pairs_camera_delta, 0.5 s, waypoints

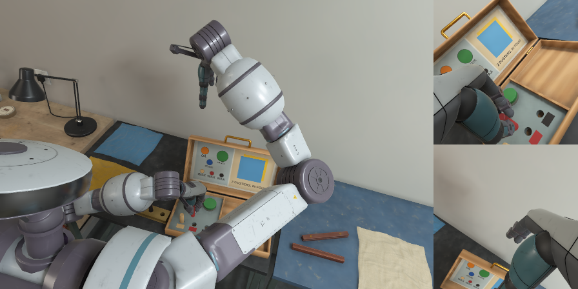R -27 -176 999, -8 74 67, 25 -63 73, 119, tips 21 -14 152, 30 130 154, 6 130 155. L -88 248 1168, -8 74 67, -61 50 -61, 6, tips 21 -41 153, 31 -66 155, 6 -69 154. Base. Camera 1096, 8 -74 -67

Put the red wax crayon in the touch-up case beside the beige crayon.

R: position x=-1 y=+0 z=+1 | L: position x=+4 y=+27 z=+15 rotation rx=-0.1 ry=+0.4 rz=-0.1 grip=-6 thumb thumb_x=+2 thumb_y=-10 thumb_z=-3 index index_x=-1 index_y=+7 index_z=-3 middle middle_x=+0 middle_y=+3 middle_z=-2 | base forward=+0 left=+0 turn_left=+0.0
